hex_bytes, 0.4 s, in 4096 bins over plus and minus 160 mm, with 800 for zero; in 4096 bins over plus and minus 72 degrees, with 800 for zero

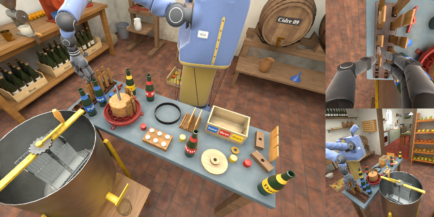R -507 673 858, 3 100 -2, 91 -4 -42, 18, tips 0 -21 177, 15 20 178, -15 20 178. Base. Camera 824, 1 75 66, 100 -1 0

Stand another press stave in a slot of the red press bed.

7FF80482D800800800E0F800800800800800800800800800800800800
